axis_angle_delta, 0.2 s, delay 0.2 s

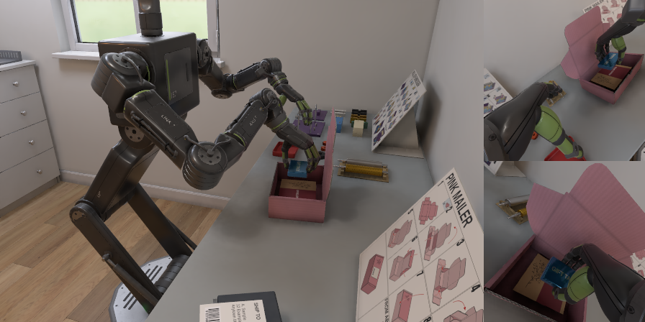R 470 13 115, 2 0 -100, 99 12 2, 51, tips 15 13 124, 21 79 125, 4 80 125, -13 80 121, -27 76 109. L 390 267 163, 3 -27 -96, -95 30 -11, 96, tips 15 19 119, 21 -113 120, 4 -114 122, -12 -114 118, -28 -110 98. Base. Camera 617 -973 590, -29 86 -42, 95 31 -1

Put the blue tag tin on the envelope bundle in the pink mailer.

right position: 0.7 0.2 -1.3; rotation: 0.18 -0.76 0.62 0.3; gripper: 3.7; thumb: 0.0 1.8 -0.3; index: 0.0 -1.0 -0.1; middle: 0.0 -0.5 -0.1; ring: 0.0 -0.2 0.0; little: 0.0 0.0 0.0
left position: 0.0 0.1 -0.1; rotation: -0.89 0.28 0.36 0.1; thumb: 0.0 0.0 0.0; index: 0.0 -0.1 0.0; middle: 0.0 0.0 0.0; little: 0.0 -0.2 -0.2
base: 0.0 0.0 0.0
